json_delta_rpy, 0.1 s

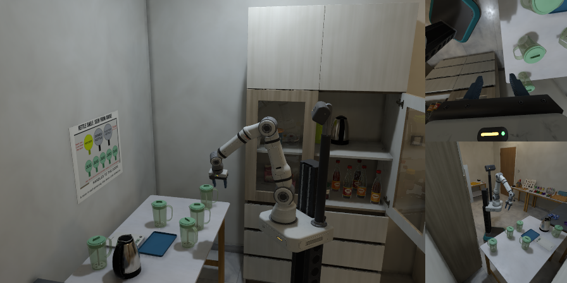R 290 -348 386, -27 -26 -93, 70 -71 0, 60. Base. Camera 1288 1472 1255, -44 -85 -27, -89 46 -1

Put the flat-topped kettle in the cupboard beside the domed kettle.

{"arm": {"position": {"x": -0.3, "y": -0.5, "z": 0.0}}, "base": {"forward": 22.4, "left": -0.4, "turn_left": 0.7}}
